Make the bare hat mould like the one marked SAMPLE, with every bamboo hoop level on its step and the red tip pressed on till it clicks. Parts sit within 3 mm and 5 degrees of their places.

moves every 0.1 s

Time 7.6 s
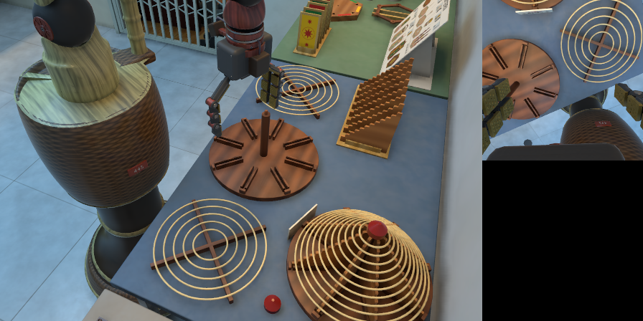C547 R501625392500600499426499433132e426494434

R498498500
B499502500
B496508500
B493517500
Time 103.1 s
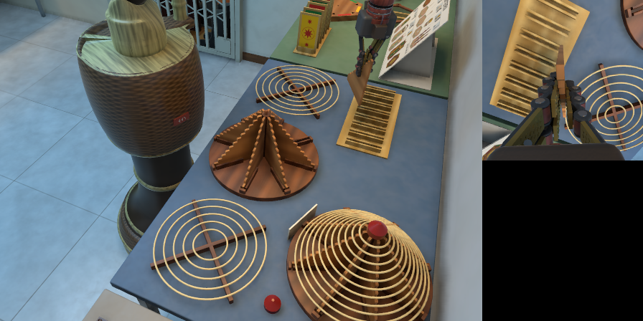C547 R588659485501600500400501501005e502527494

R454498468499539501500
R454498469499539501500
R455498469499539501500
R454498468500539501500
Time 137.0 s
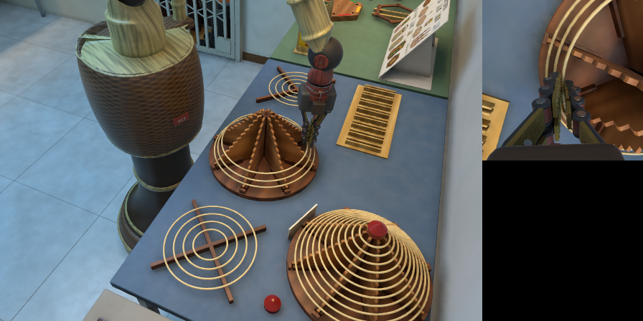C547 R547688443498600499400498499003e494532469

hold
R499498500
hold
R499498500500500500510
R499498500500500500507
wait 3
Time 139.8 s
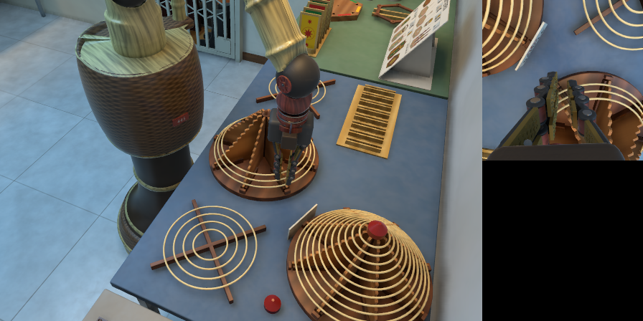C547 R524670392499600500401499516013e474525448

R475499450499505500500
R475501450499504500500
R475506452499504500500
R478515455499504500500
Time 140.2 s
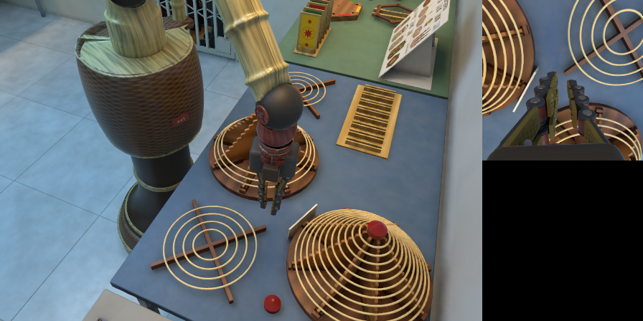C547 R514672371499600500403499523013e470530437

R480526460498504500500
R484538469498503500500
R489542478499502500500
R493537487499502500500
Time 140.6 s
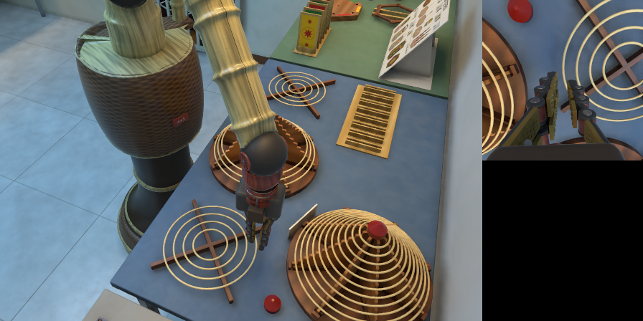C547 R508688359499600500404499527013e469543425

R496526493
R498512498
hold
hold
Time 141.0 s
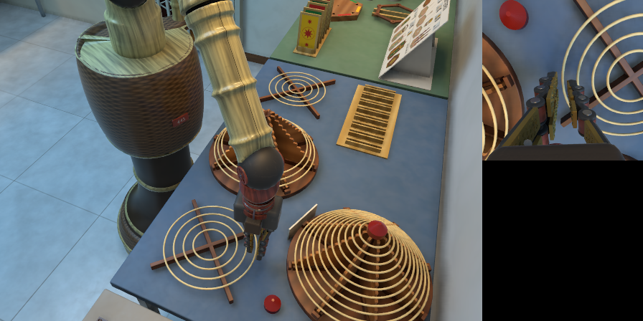C547 R507693358499600499404499527013e470548422

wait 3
R500499501
hold
hold
R500498501
hold
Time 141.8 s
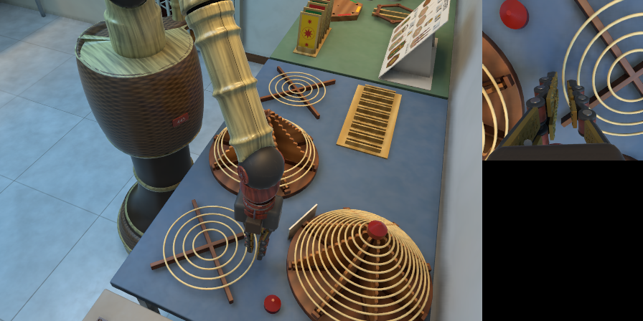C547 R507693358499600499404499527013e470548422

hold
R500504501
R500509502
R500513502
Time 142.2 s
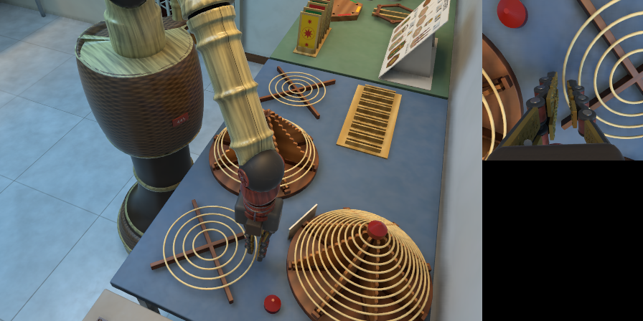C547 R508696358499600499404499527013e471550422

R500511501
R499510501
R499508501
hold
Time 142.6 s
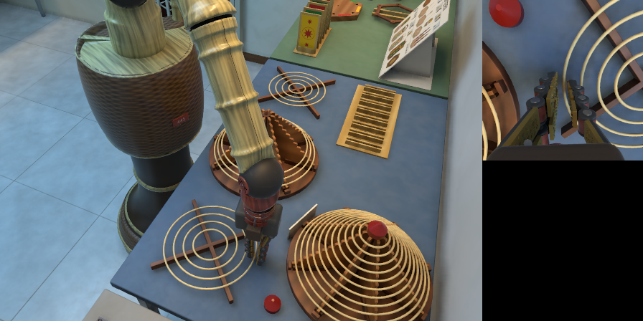C547 R507701358499600499404499527013e471553420

hold
R500498500
R500499501500500499487
hold
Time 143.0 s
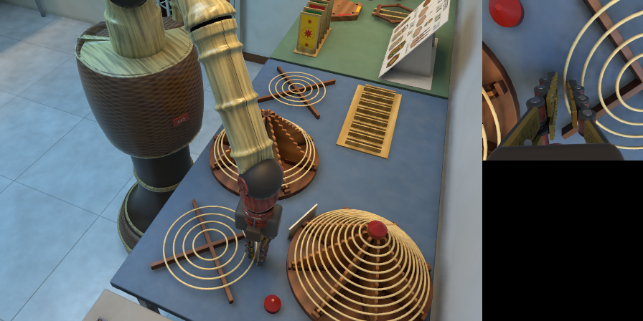C547 R508701358500600499404500527013e471553420

R499498501500500500500
hold
hold
hold
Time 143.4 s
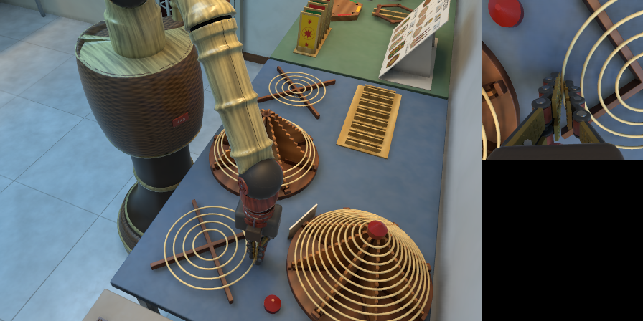C547 R508701358499600499404500527004e471553420

hold
hold
hold
hold
R500487502
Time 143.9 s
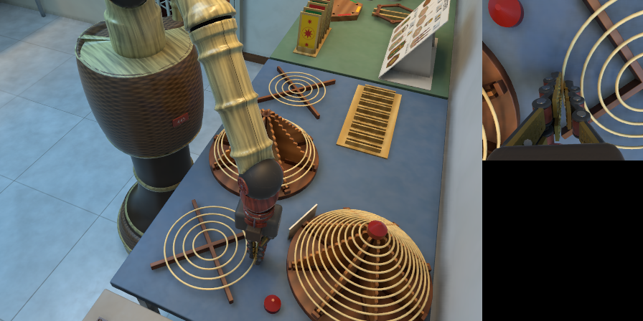C547 R508701358499600499404500527003e471553420

R501476503
R503464508500499500500
R505459515
R508452522501498500500
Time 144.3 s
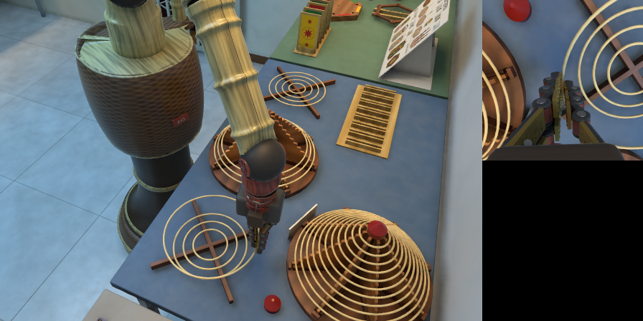C547 R509689361500600498404500527003e470544425

R511449526501497500500
R512448528501497500500
R512449529501497501500
R512450530501497501500
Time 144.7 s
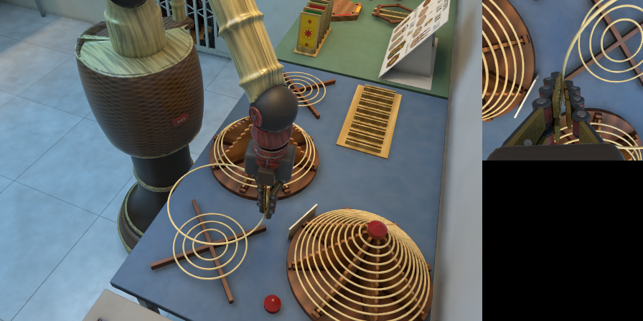C547 R514668372500600498403500522003e468528438

R513451532501496500500
R514457537501496500500
R517464543501496500500
R519475549501495501500
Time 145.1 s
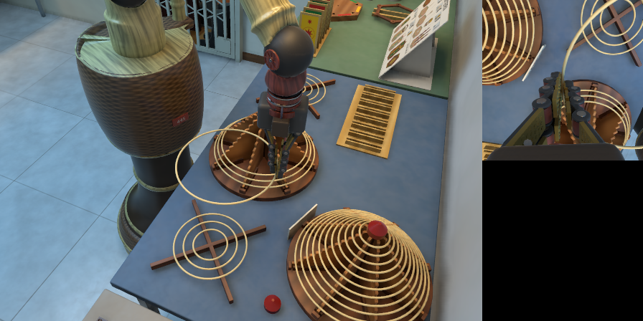C547 R520651387500600498401500517003e466516451

R521484552501494501500
R522493553501494500500
R523497553501494500500
R521499553502494500500
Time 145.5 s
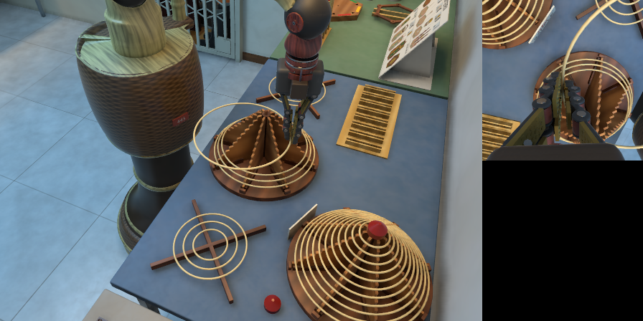C547 R529647408499600498400499509003e468511463

R519500550501495500500
R515505540501496499500
R512512531501497499500
R510524524
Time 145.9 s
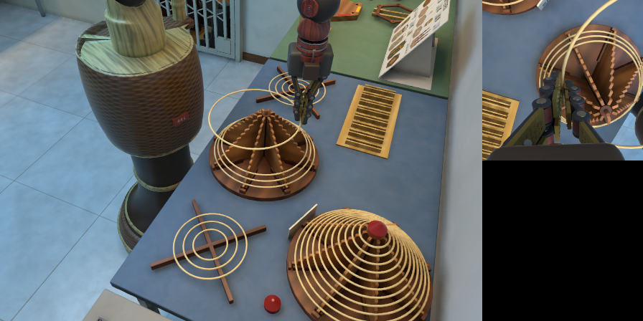C547 R536649425500600498400500503003e471510470

R509534523501499500500
R509539523
R510538524
R509538524
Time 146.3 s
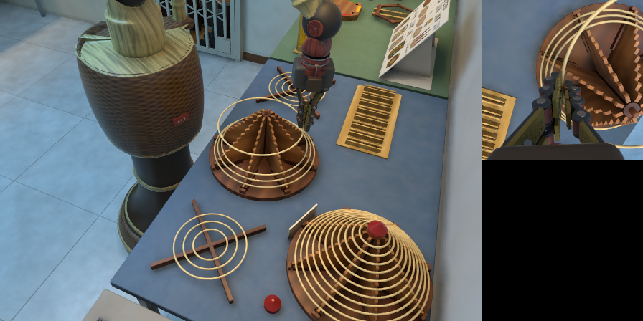C547 R541665435499600499400499502003e480517470

R508536523
R506531520
R505522514
R502511508
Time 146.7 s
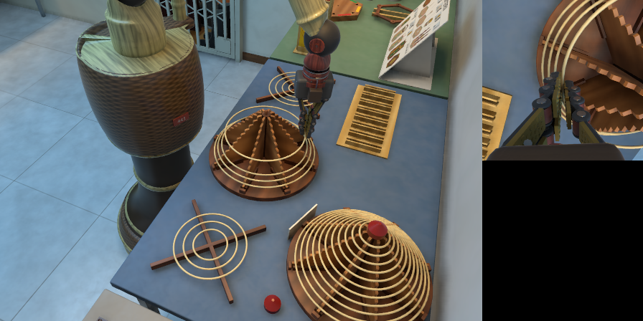C547 R545678443499600499400499501003e488525471

R499503503
hold
hold
hold
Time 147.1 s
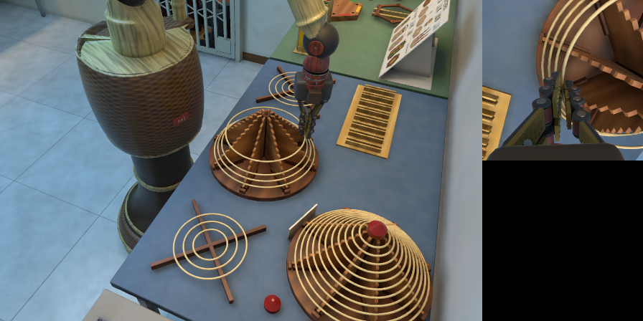C547 R545679444500600499400500502003e488525471

hold
hold
R498498499
hold
hold
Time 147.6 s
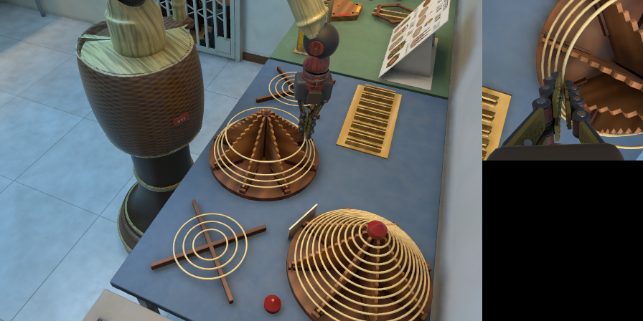C547 R545679443500600499400500502003e488525471

hold
R498503500
R498508500500501500500
R498510500
R499508500
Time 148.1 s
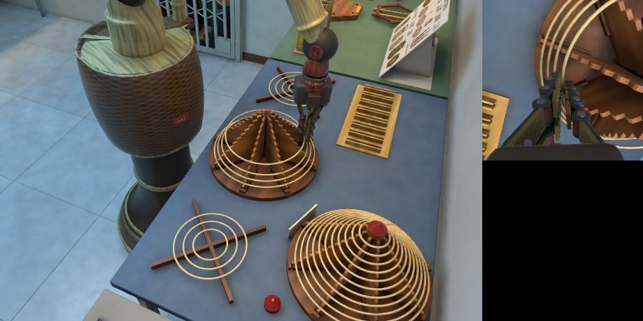C547 R545682443499600499400499502003e490527470

R498508500
R498507500
R499504500
R499500500
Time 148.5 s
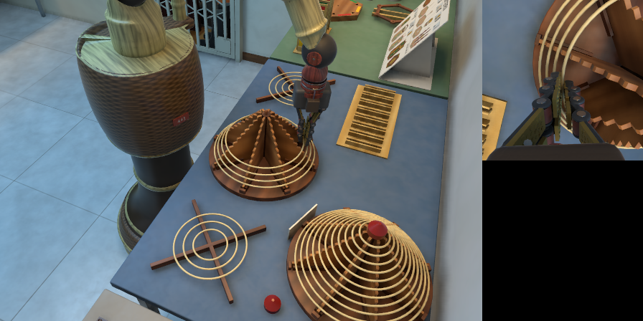C547 R544686443499600499400499502003e491529470

hold
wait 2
R499498500500500500510
R499498500500500500507
hold
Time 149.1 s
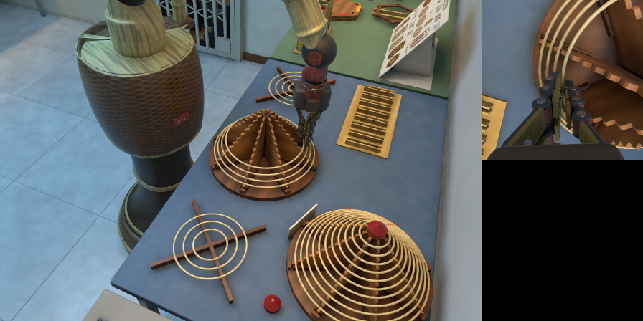C547 R544686443499600499400499502004e491529470

hold
hold
hold
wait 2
R498488500
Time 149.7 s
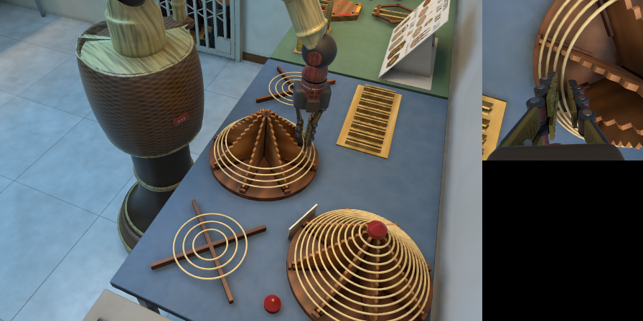C547 R544686443499600499400499502013e491529470

R499477502
R502468507500501500500
R504469516500502500500
R510479527500504500500
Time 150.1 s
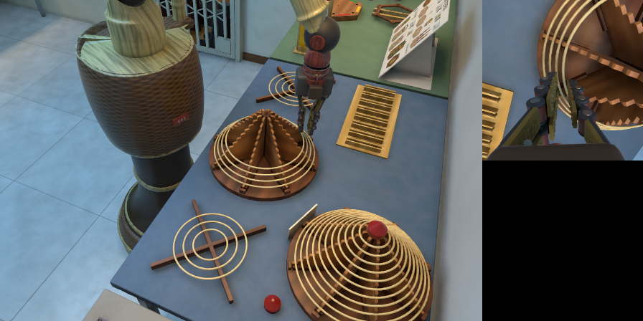C547 R546675446500600499400500504013e487523474

R514491538500505500500
R517498545501507501500
R520498549501508500500
R520498551500508500500
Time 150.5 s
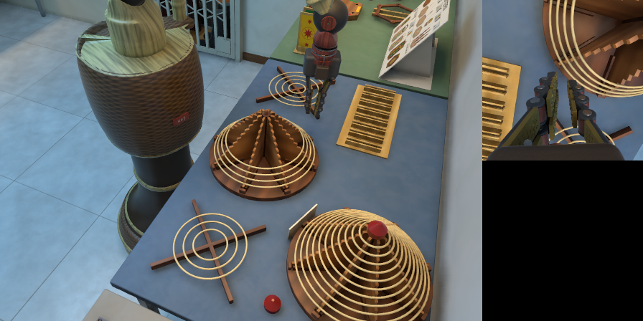C547 R553673464499600499401499513013e490522483

R519498552500507499500
R519498552501508499500
R519498551501508499500
R520501551501508499500
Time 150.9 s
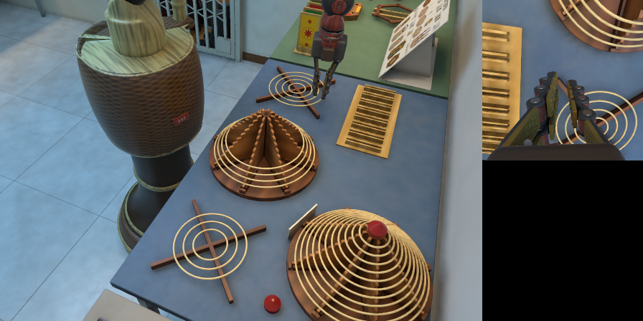C547 R561673485499600498403500524013e494524494

R520505550501507499500
R518514548501507500500
R517522545501507500500
R514531539501506499500
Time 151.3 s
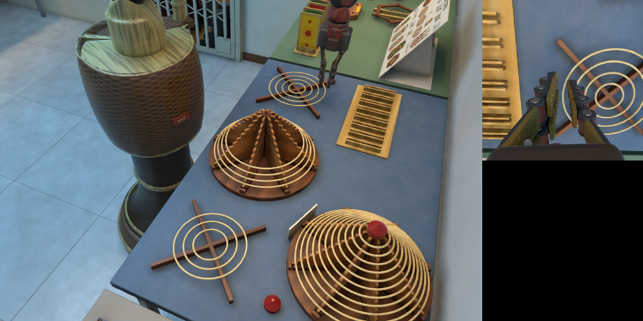C547 R570679505499600498406499534013e501530505

R512535532500505499500
R507531522500504499500
R505522514
R501510506
